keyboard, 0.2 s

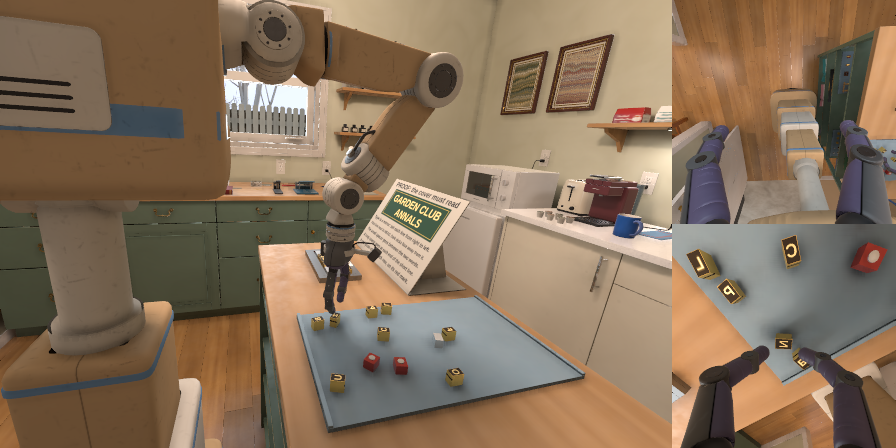R 21 350 608, 0 100 0, -36 0 -93, 34, tips 0 -25 146, 0 25 147. L -571 15 807, 0 100 0, 96 0 28, 126, tips 0 75 146, 0 -74 147. Base. Camera 416, 2 27 96, 100 -6 0

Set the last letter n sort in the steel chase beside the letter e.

R> x1
